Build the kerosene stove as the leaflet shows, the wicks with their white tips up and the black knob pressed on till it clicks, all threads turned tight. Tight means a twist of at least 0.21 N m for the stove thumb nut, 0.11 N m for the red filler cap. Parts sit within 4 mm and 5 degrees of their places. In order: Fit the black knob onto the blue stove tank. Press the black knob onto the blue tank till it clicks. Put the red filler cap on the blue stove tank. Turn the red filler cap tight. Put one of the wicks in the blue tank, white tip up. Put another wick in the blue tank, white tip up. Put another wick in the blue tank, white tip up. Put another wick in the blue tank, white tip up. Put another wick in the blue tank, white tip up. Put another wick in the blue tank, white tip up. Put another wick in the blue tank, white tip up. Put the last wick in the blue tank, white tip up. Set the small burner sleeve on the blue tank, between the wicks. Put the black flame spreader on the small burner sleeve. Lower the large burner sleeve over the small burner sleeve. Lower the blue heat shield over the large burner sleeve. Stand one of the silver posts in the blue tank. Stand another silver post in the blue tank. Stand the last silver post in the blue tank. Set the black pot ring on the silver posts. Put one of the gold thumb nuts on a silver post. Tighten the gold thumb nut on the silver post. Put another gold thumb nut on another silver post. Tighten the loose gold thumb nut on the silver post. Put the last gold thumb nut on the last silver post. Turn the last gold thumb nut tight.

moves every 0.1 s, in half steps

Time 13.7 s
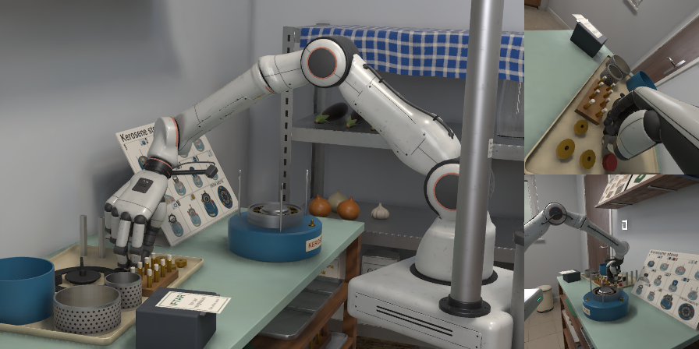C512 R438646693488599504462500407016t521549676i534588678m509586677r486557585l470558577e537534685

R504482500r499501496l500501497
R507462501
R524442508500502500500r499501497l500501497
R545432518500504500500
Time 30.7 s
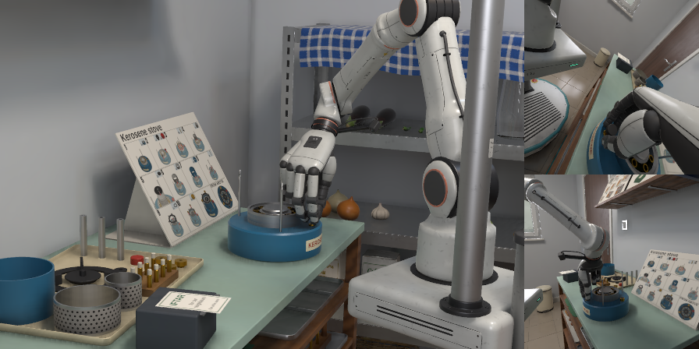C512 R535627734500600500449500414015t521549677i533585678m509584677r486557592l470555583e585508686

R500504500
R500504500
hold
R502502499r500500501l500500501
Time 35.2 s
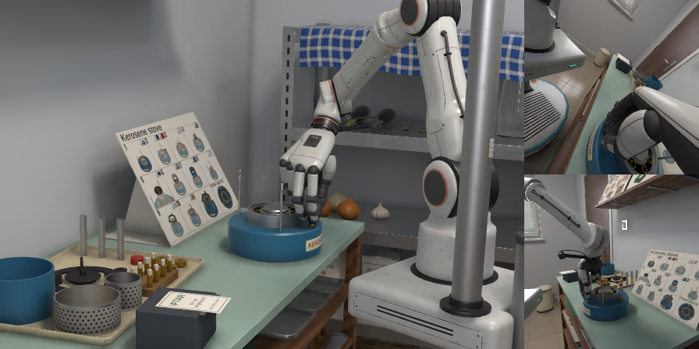C512 R535627734500600500449500414014t522549676i534584677m509585677r486559581l469559573e586508685

R502518499t503529490i498487496m500486494r500502498
R502520499
hold
R502514499r500501499
R502510499
R502504499
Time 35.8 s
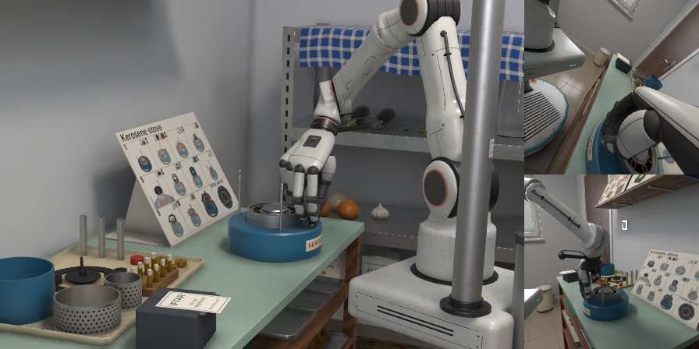C512 R535627734500600500449500414014t522549676i534583678m509585677r486561579l469559572e585508686

R502502499t502527490m499487495
R502502499
Rt502525491i497488496m499487495
Rt502524492i497489496
Rm499488495
Rt502523492
R501502497
R501500497
hold
R502498499
R502496499t502521493i498490497m500489496
Rt501519494i499491497m500490496
Rt501516495i499492497m500491496
R501496497
hold
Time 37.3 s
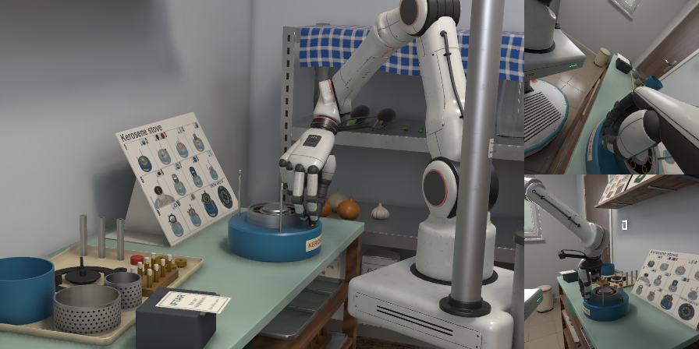C512 R535626733500600500449500414015t522548676i534584678m509585678r486561579l469559572e586508685

Rt501516495i498493498
hold
R502500499
R502506499
R504508498
R504512498t501519494i499491497m500490496
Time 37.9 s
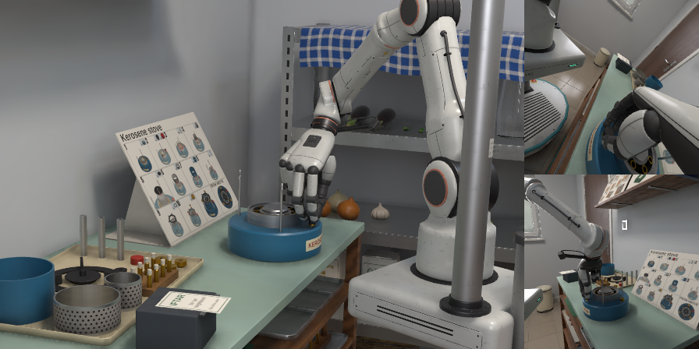C512 R535627733500600500449500414015t522548676i534584678m509585677r486561579l469559572e585508685

R502516499t502523492i498490496m499489495
R502518499t502526491i498489496m499488495
R504522498t502527491i497488496
R502524499t503528490i498487496m500487495
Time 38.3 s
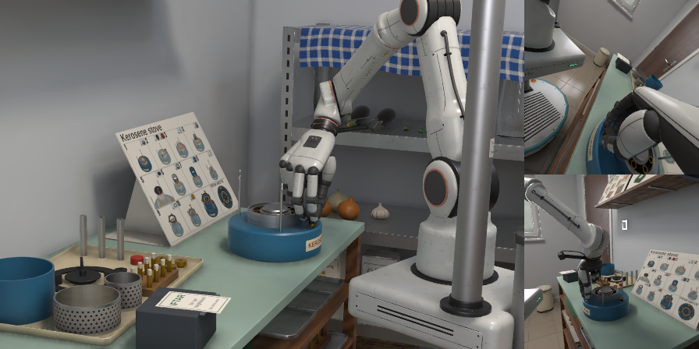C512 R535627733500600500449500414014t521548676i534583677m508584677r486561579l469559572e585508686

R502524499t503529490
hold
R504518498
R504510498
R504504498
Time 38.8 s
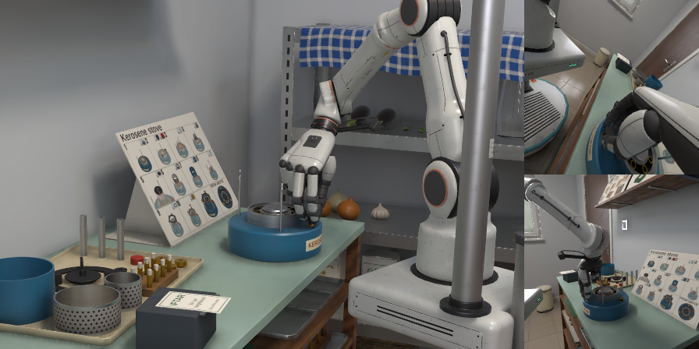C512 R535627733500600500449500414014t522549676i534583678m509584677r486561579l469559572e585508685

R504500498t503528490
R504500498t502527491i497488496
Rt502525491i497489496m499487495
Rt502524492m499488495
Rt502523492i498489496
R502500499t502522492i498490496m500489495
Rt502522493
hold
R504498498t502521493i498491497
R504496498t502524492i498489497m499488495
R502498499
hold
Rm500488495
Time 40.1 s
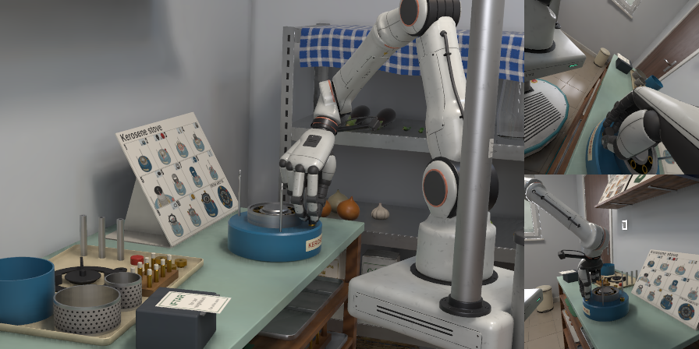C512 R535627733500600500449500414015t521548676i534584678m508585678r486561579l468560572e586508685

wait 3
Rt502523492
Rt501516495i498493497m500492496r499501499l500501499
Rt501514496m500492497l500500499
R504496498i498494498
R504494498t501515496i498493498
R502494499t501517494i498492497m500491496l501500501
R502494499t502519494i499490497m500490496
R502492499t502521493m500489495
Rt502522492i498489496m500488494
R502498499m499488495
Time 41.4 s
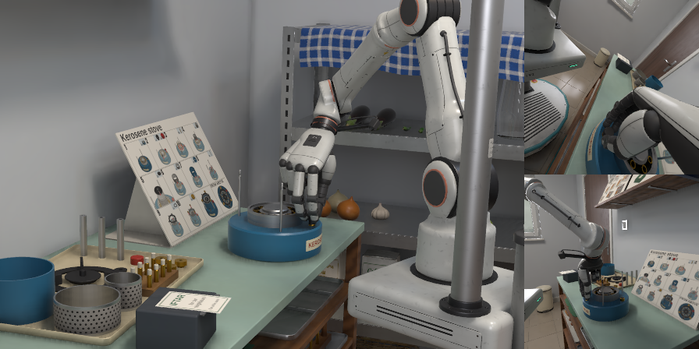C512 R535626734500600500449500414014t522549676i534584678m509585678r485562579l468560572e586508685

hold
Ri498490497
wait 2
R501498497
Rt501511497i499495498m500494498
R502496499t500501500i500501500m500501500l500500501
Rt500499500l500500501
Rt500499500i500502500m500502500l501500500
Rt500498500i500502500m500502500l501500500
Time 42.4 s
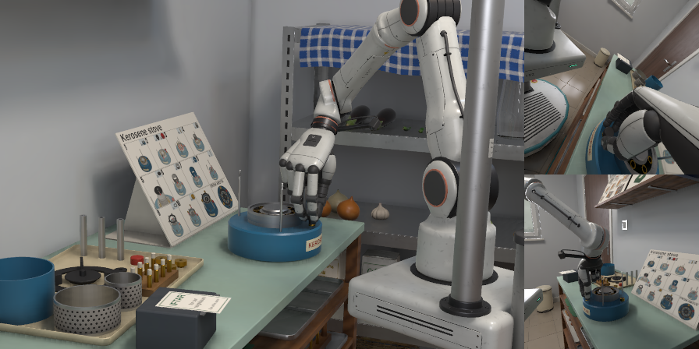C512 R535626734500600500449500414019t521546677i534585678m508587678r485562579l468560572e586508685

Rt500498500i500503500m500503500
Rt500493500i500507500m500507500r500498505l501497503
Rt500494500l501498504
Rm501504500r500497510l501497508
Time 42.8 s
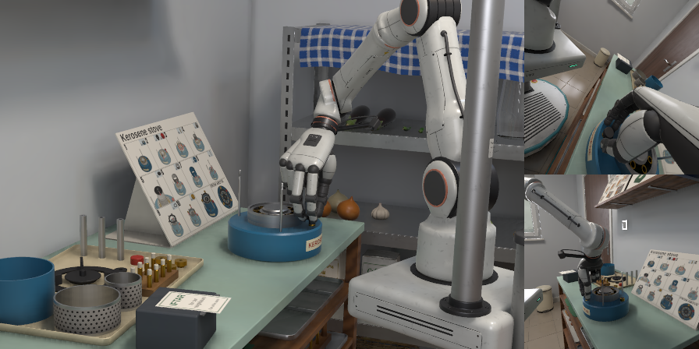C512 R535626734500600500449500414031t521540677i534592678m508593678r485560583l469557575e586508685

R501496497t500499500m501500500r500499506l501499505
R501482497t500498500i500503500m501502500r500501505
R502464499500502500500r500500503l501500502
R498446501500514500500r500500503l501500502
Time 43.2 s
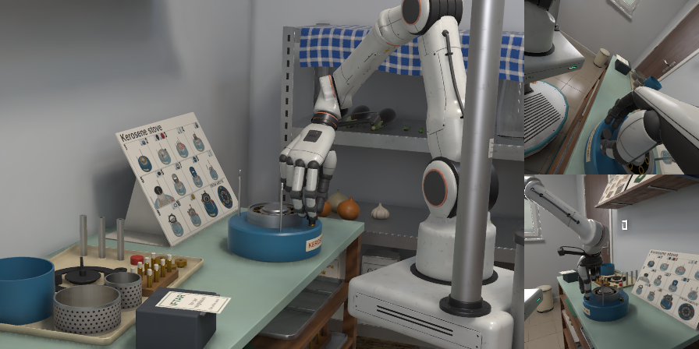C512 R535622733500600500449500414036t521538677i534595678m509595678r486559590l469556581e587507683

R491436500500528500500l500500502
R478440500499534498500r500499502l500500502
R465450502497536499500l501500502
R454464503498536501500
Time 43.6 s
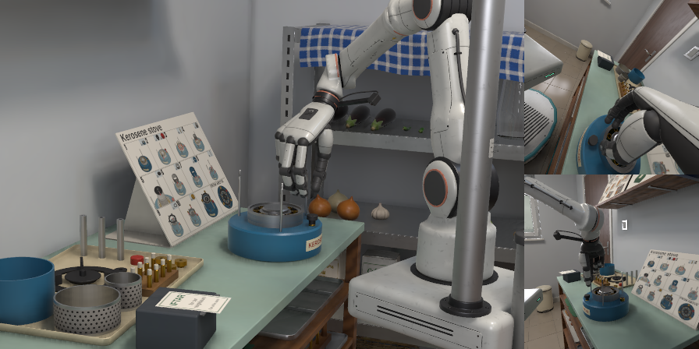C512 R530610734501600499429500429037t521538677i534596678m509596678r486558593l469556583e590504676

R450474503501536502500r500499501l501499501
R447486502501536502500
R448492499501536502500
R450500498501536502500
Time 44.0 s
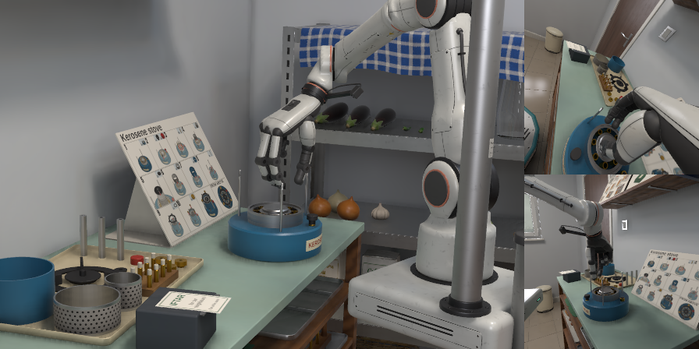C512 R518606734502600499412501452037t521538677i534596678m509596678r486557594l470555584e591503672

R450504498504538503500
R449508496504538503500
R451508495502536504500
R454510494502536504500
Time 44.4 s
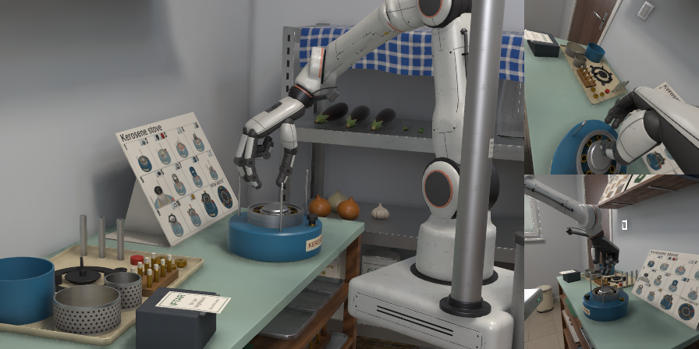C512 R507608734502600499402501478037t521538677i534596678m509596678r486557594l470555584e591503668

R457512495504538503500
R456514493503538501500
R456514493503536501500
R458516492504536503500
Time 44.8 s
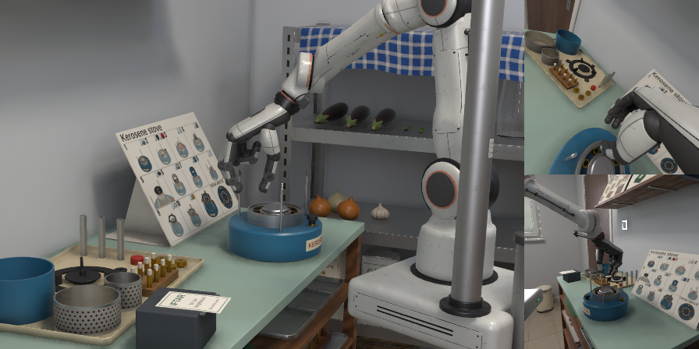C512 R496611733502600499400502507037t521538677i534596678m509596678r486557594l470555584e591502666

R459516489504538503500
R462516490503536501500
R462516490503536501500
R464516491503532501500
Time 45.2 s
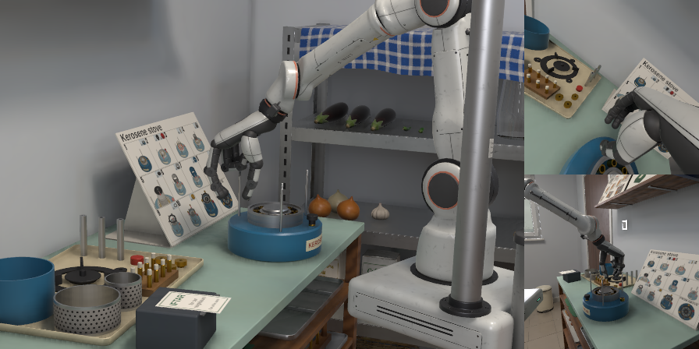C512 R487614731501600499406501535037t521538677i534596678m509596678r486557594l470555584e589502665

R471514490503528501500
R473512491503526501500
R473512491502526499500
R473510491502524499500
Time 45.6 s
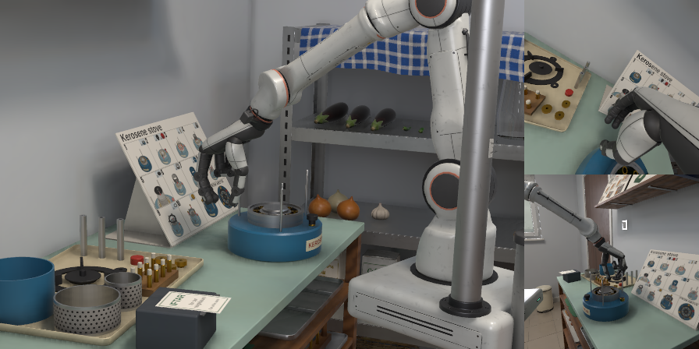C512 R480617729501600499416501554037t521538677i534596678m509596678r486557594l470555584e586503665

R473510491503524501500
R473512491503526501500
R471512490502526499500
R468512489502528499500
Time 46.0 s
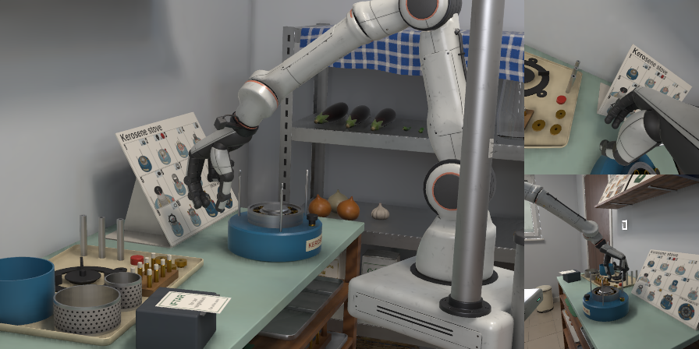C512 R473620726501600499427501569037t521538677i534596678m509596678r486557594l470555584e581504666

R464514487502534499500
R461516484503538501500
R460516482503538501500
R460516482500536500500
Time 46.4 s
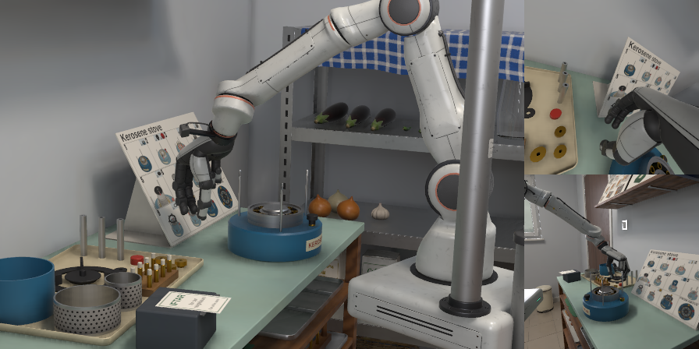C512 R465623723500600500449500586037t521538677i534596678m509596678r486557594l470555584e571507666

R459516480500536500500
R460518478502536499500
R459518476502536499500
R456518475500536500500
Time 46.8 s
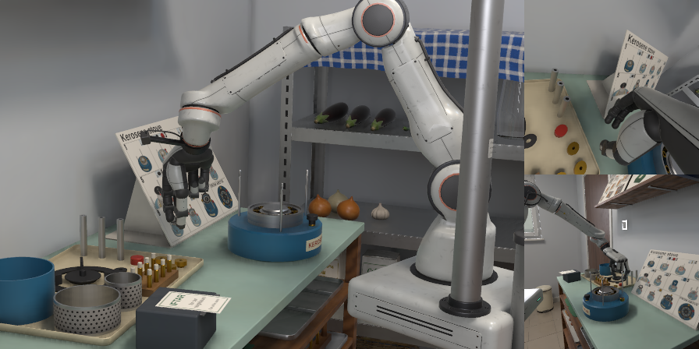C512 R455627719500600500475500597037t521538677i534596678m509596678r486557594l470555584e557513666

R456518475500536500500
R457518472499536498500
R455520469499536498500
R455522469500534500500
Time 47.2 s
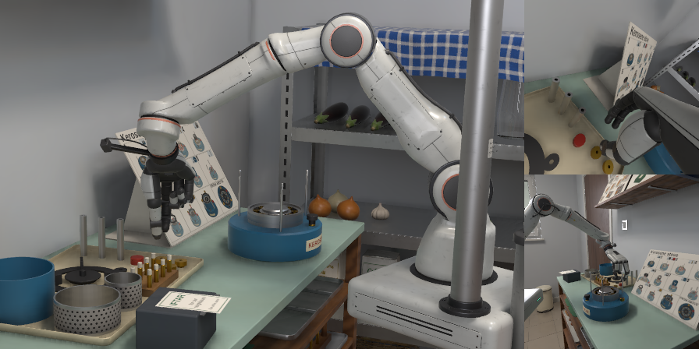C512 R445631713500600500504500600037t521538677i534596678m509596678r486557594l470555584e542524665

R455526469500534500500
R459530471500532500500
R472530480498524501500
R488522488498514501500
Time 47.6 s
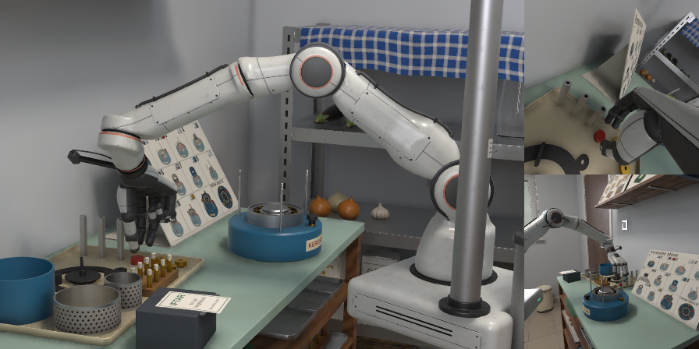C512 R436638707500600500527500596037t521538677i534596678m509596678r486557594l470555584e529537663

R498508496
hold
R503498501500500500500
hold
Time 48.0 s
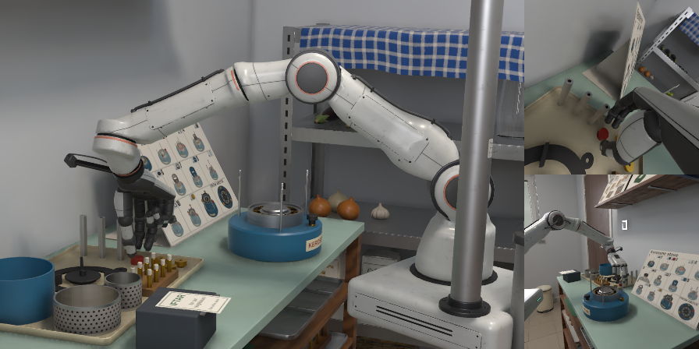C512 R435639706500600500530500595037t521538677i534596678m509596678r486557594l470555584e527539663

R503498501
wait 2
R503496501
R504496503
hold
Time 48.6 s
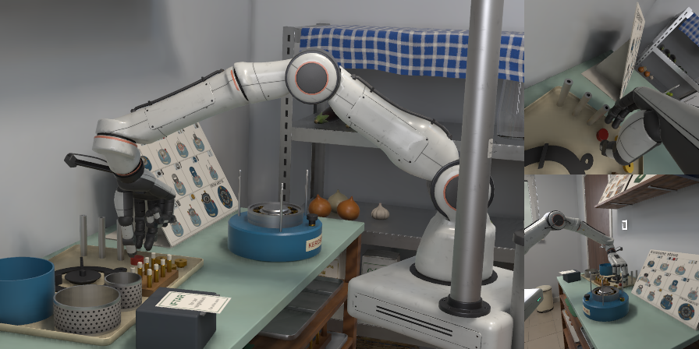C512 R435639706500600500530500595037t521538677i534596678m509596678r486557594l470555584e527539663

hold
hold
R502510499
R499522498
R500528500
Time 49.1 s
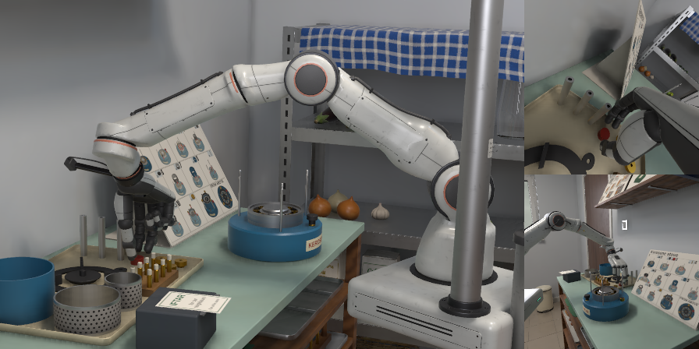C512 R435642706501600500530500595037t521538677i534596678m509596678r486557594l470555584e526541663

R500522500
R503512501
hold
hold
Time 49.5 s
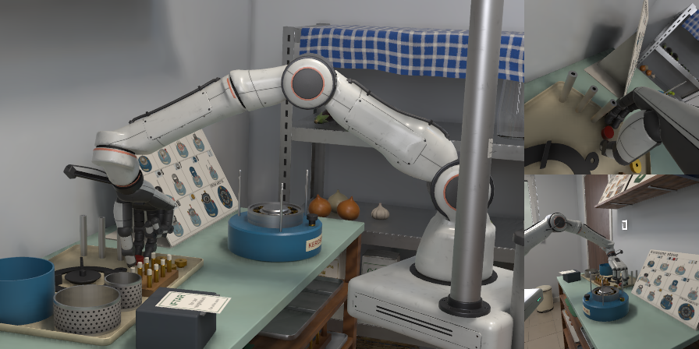C512 R435645706500600500530500595037t521538677i534596678m509596678r486557594l470555584e526542663

Ri499500500
hold
R502500499
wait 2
R504500498
R504502498
R502506499i501500500
R503498501t501499500
Rt501499500
hold
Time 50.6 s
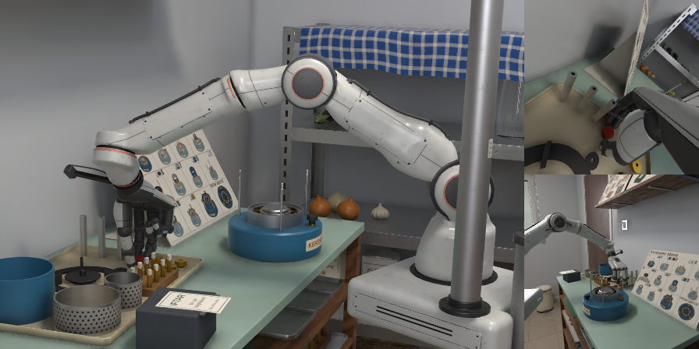C512 R435645706500600500530500595038t522537677i534596678m509596678r486557594l470555584e526542663

hold
R502498499
hold
Rt500503500i500498500m500497500
Rt500508500i500492500m500491500
R502498499499500503500t500501500i500499500m500499500
Rt500505499i499497500m500497499r500500499l500501499
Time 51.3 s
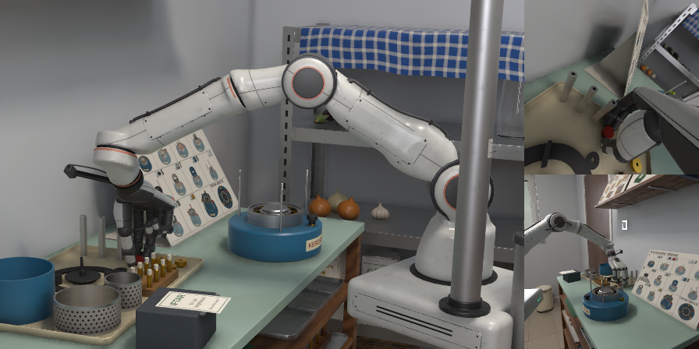C512 R435645706500600500530500595029t522541677i534592678m509591678r486557594l470555584e526542663

R504498500500500500500t500509498i499496499m499496498r500500496l501501496
Rt501512497i499494499m499493498r500500496
Rr500500496l501501496
Ri499495499r500500496l501501496
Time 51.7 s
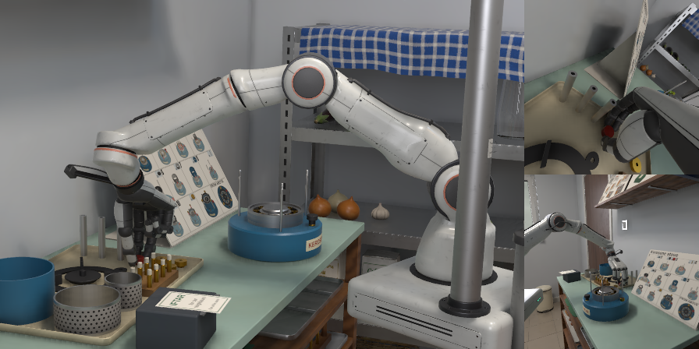C512 R435645706500600500530500595022t522546675i533590678m508589677r486557589l470556580e526541663

Rr500501496
Rr500501496l500501497
Rr500501496l500501497
hold
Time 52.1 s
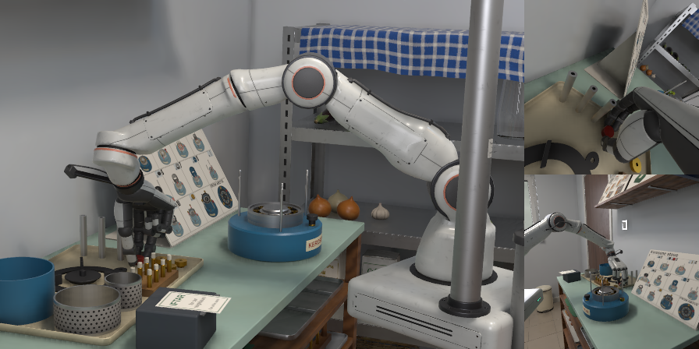C512 R435645706500600500530500595022t522546675i533590678m508588677r486558584l470558575e526541663

Rr500501496l500501497
R503494501
R503480501500498500500
R504460503500494500500t500508499r499502498l500501499
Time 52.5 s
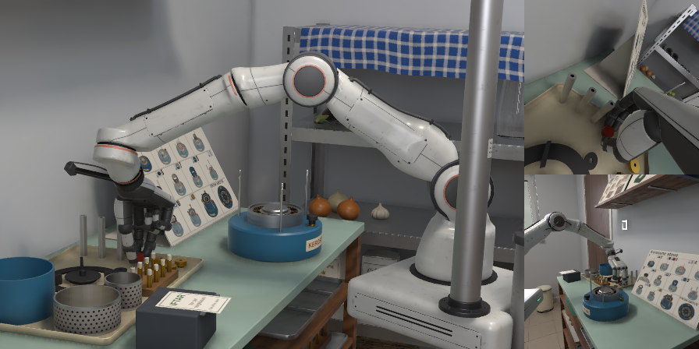C512 R435643706500600500529500596022t522546675i533590678m508588677r486559581l469559573e526541663

R506440513500484500500
R506428526500474500500
R511428544501468502500t500510498i500494499m500495499r500502499
R517438556501464502500
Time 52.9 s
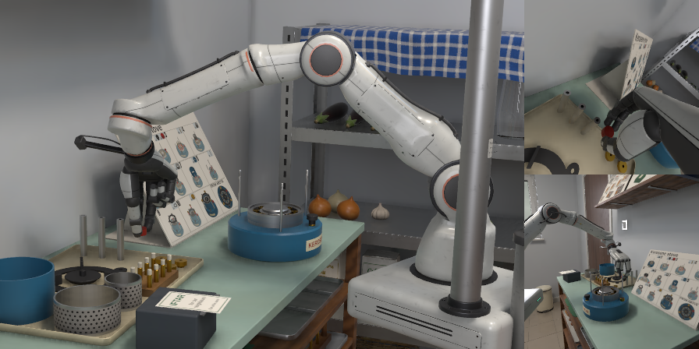C512 R436628713500600500508500600022t521546676i534589678m508588678r486561579l469560572e534531665

R522448567500462500500
R523458569500464500500
R526468570501464502500
R529472568502464504500
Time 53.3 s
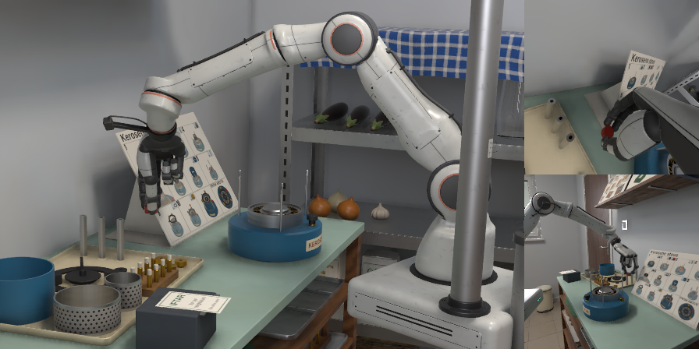C512 R441620729501600500480500598022t521546677i534589678m509588678r486561579l469560572e545521670

R535478565499464503500
R536482563499464503500
R539486561501462502500
R542486557501462502500
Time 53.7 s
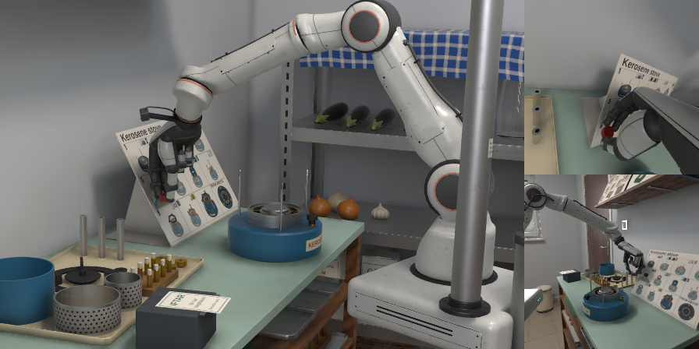C512 R449617742501600500452501588022t521546677i534589678m509588678r486561579l469560572e556515675

R545490556501464502500
R547494550499464503500
R549496545499466503500
R549494540499468503500
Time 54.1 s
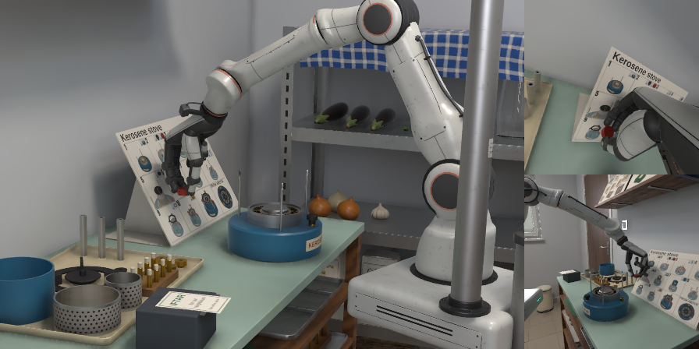C512 R459616753501600500430500572022t521546677i534589678m509588678r486561579l469560572e564512679

R548496534499470503500
R549496531499472503500
R548496525499472503500
R552496523498472501500
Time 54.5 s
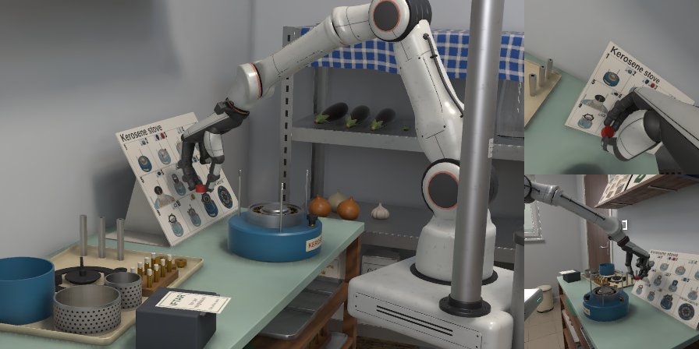C512 R469616760500600500416500554022t521546677i534589678m509588678r486561579l469560572e570510681

R554496522498472501500
R559496520498468501500
R565498519500466500500
R571496516501466502500t502510497i498494498
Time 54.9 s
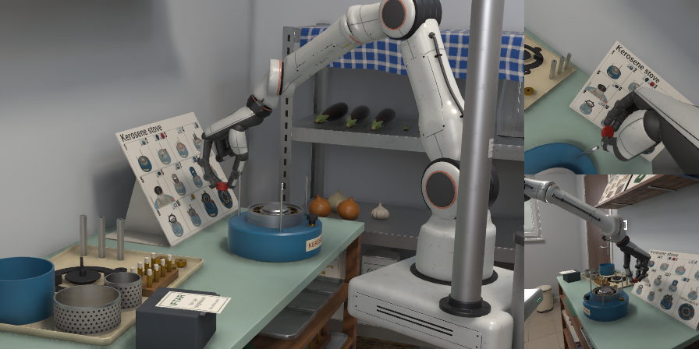C512 R483615764500600501406500533022t521546677i534589678m509588678r486561579l469560572e576510684

R576498514498462501500
R580498509498462501500
R585504505497462499500
R587512499497464499500
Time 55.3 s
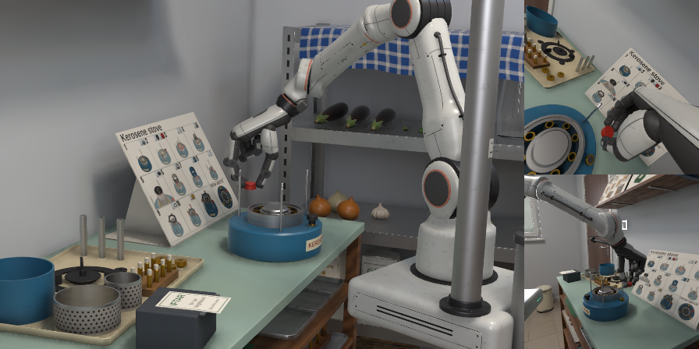C512 R500616766499600501400498504022t522546676i533589678m509588678r486561579l469560572e581509687

R581524497497468499500
R563530496496474497500
R536532496496482497500
R514526497498490496500
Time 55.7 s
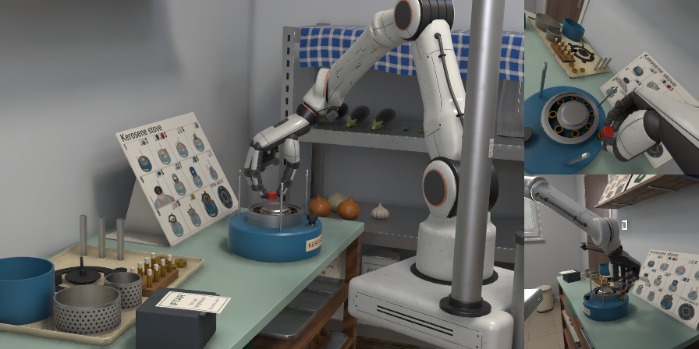C512 R511622766498600501401498488022t522546676i533589678m509588678r486561579l469560572e584510691

R505514497
hold
hold
hold
Rt500510497
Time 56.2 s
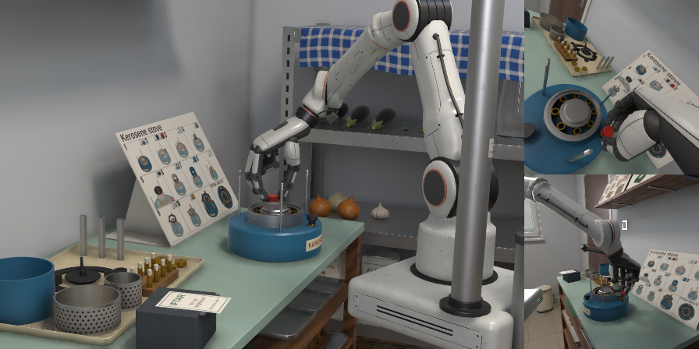C512 R512623766499600500401499487022t522546676i533589678m509588678r486561579l469560572e583511692

hold
R501498497
hold
R501498497
hold
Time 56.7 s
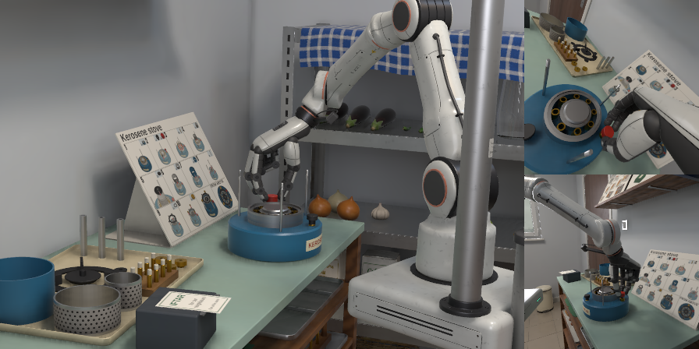C512 R512623766500600500401500487022t521545676i533589678m509588678r486561579l469560572e583511692

hold
R498506496501500497500
R496512496
R496510497501500497500
hold
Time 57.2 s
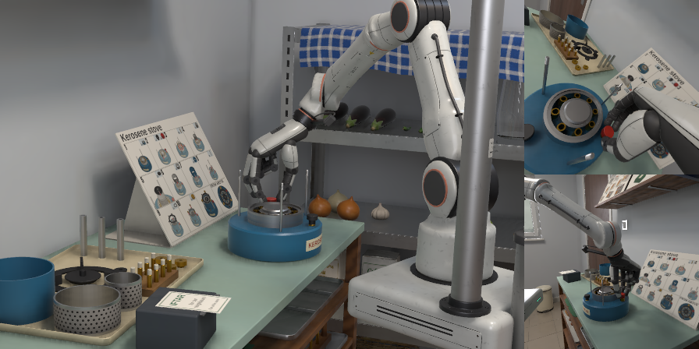C512 R511625765501600501401502487022t521545676i533589678m509588678r486561579l469560572e582511692

hold
hold
hold
R502502499
R502506499
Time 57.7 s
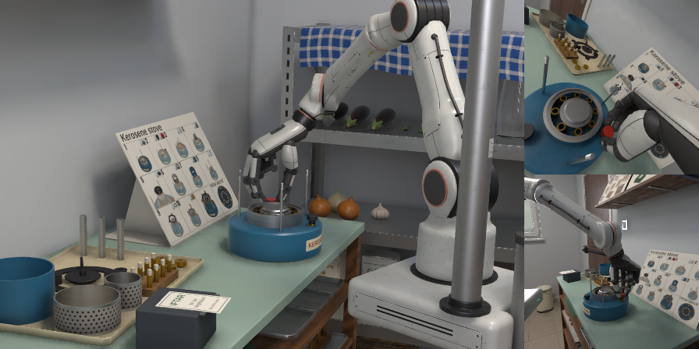C512 R511626765502600501401502487022t521545676i533589678m509588678r486561579l469560572e582511692

R502506499
R500504500
R502504499
R502504499
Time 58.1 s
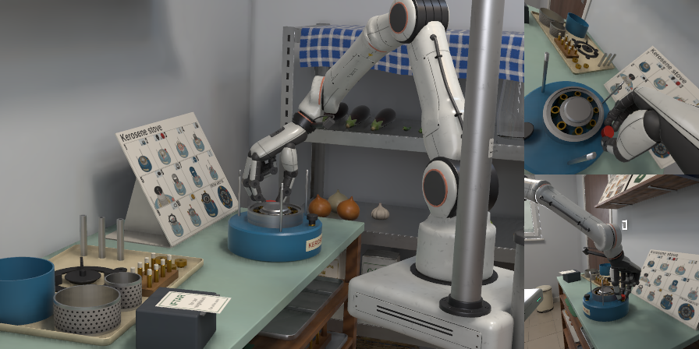C512 R511627765502600501401502487022t521546676i533589678m509588678r486561579l469560572e582512693

hold
hold
hold
R504498498499516503500
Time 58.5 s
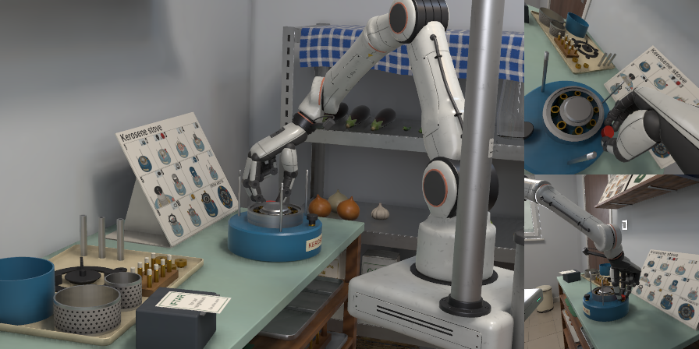C512 R511627766501600501401501488022t521546676i533589678m509588678r486561579l469560572e582512693

R504500498499530503500
R503498496499534503500
R501498497501536502500
R501498497500536500500
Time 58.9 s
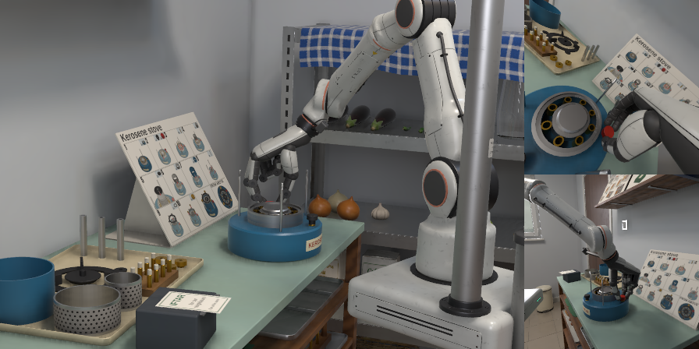C512 R511627765500600500401500515022t521546676i533589678m509588678r486561579l469560572e584509688

R503496496500536500500
R501498497502534499500
R501498497502532499500
R501496497502520499500
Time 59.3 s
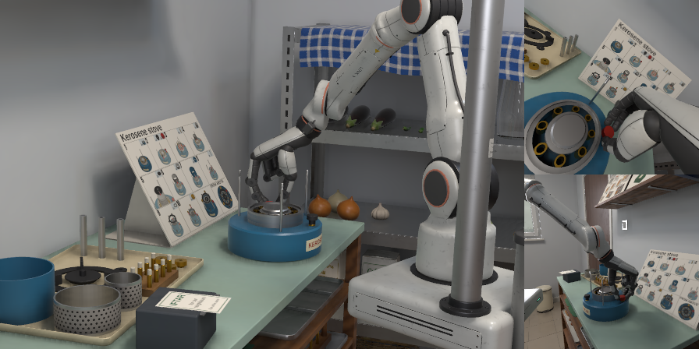C512 R511627765500600500408500539022t520546676i533589678m509588678r486561579l469560572e585507682

hold
hold
R500500500t501507498i500496499m500496498
R500504500t500503500i500499500m500499500
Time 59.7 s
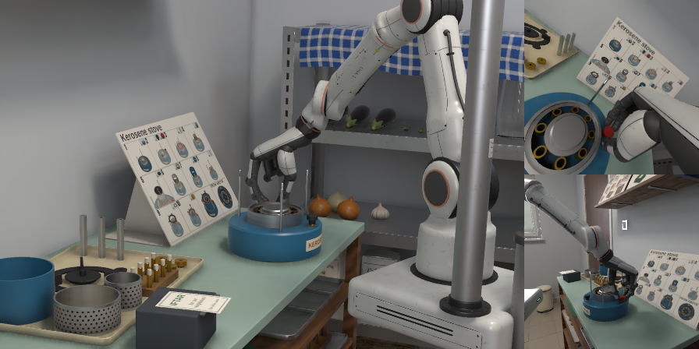C512 R511628765500600500408500539022t520545676i533588678m509588678r486561579l469560572e586506681

Rt500499500i500501500m500501500
R500502500i500502500m500502500
Rt500499500i500503500m500503500
Rt500498500i500503500m500503500
Rm500503500
